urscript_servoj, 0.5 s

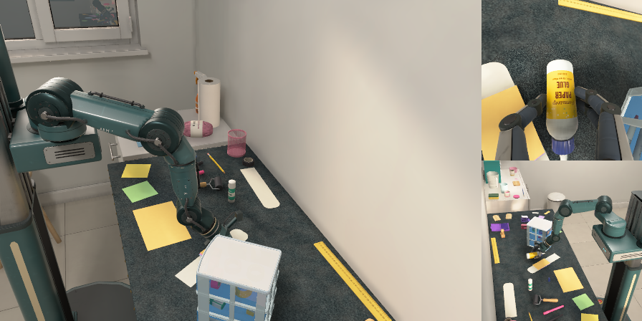R joints 81 -57 95 80 -11 -35 70, 483 -294 39, 62 -16 -77, 3 -97 23, 35, tips 0 -26 122, 10 23 123, -10 23 123. Torso joints 812. Camera 154 -1012 834, 34 78 -52, 93 -37 4
servoj([1.4222, -0.9998, 1.6521, 1.3995, -0.1842, -0.6095, 1.2287])
rq_move(171)
set_thumb([0.000, -0.026, 0.122])
set_index([0.010, 0.023, 0.123])
set_middle([-0.010, 0.023, 0.123])
set_torso([0.812])

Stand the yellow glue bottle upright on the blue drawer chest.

servoj([1.5171, -1.1883, 1.2026, 1.8089, 0.0871, -0.5820, 0.6410])
rq_move(206)
set_thumb([0.000, -0.015, 0.119])
set_index([0.010, 0.013, 0.121])
set_middle([-0.010, 0.014, 0.121])
